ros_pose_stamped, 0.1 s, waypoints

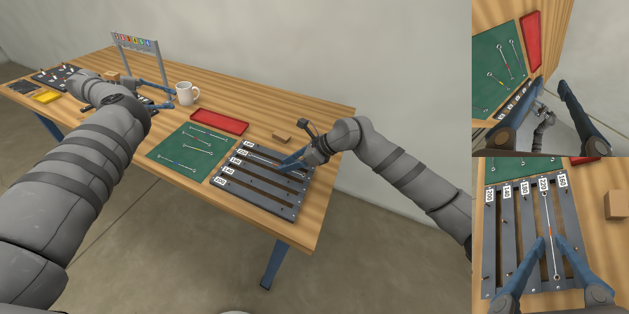R 595 -98 34, 22 53 -82, 92 -38 0, 23. L 735 331 180, 48 -79 -38, 38 -21 90, 34. Camera 99 10 575, 69 9 -72, 13 -99 0
right_pose: {position: {x: 0.5946, y: -0.0978, z: 0.0338}, orientation: {x: -0.793, y: -0.529, z: -0.251, w: 0.168}}
right_gripper: {position: 0.0231}
left_pose: {position: {x: 0.7349, y: 0.3311, z: 0.1805}, orientation: {x: 0.771, y: 0.311, z: 0.093, w: 0.548}}
left_gripper: {position: 0.0340}

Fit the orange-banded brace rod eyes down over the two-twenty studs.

right_pose: {position: {x: 0.5953, y: -0.1028, z: 0.0438}, orientation: {x: -0.796, y: -0.527, z: -0.247, w: 0.165}}
right_gripper: {position: 0.0240}
left_pose: {position: {x: 0.7356, y: 0.3309, z: 0.1792}, orientation: {x: 0.772, y: 0.314, z: 0.091, w: 0.544}}
